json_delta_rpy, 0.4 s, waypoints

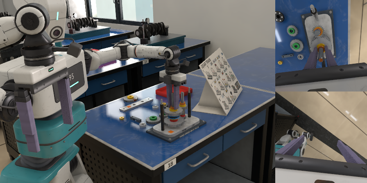R 332 -384 398, 0 0 -100, 0 -100 0, 128. L 407 444 127, 0 1 -100, 88 -47 0, 27. Base. Camera 769 -944 731, -34 88 -34, 94 34 -6

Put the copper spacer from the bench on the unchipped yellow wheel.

{"right": {"position": {"x": 0.2, "y": -0.1, "z": -0.1}}, "left": {"position": {"x": -0.3, "y": -1.3, "z": -0.9}, "rotation": {"roll": -0.2, "pitch": 0.1, "yaw": -0.2}, "grip": 0.37}, "base": {"forward": -0.2, "left": 0.0, "turn_left": 0.0}}
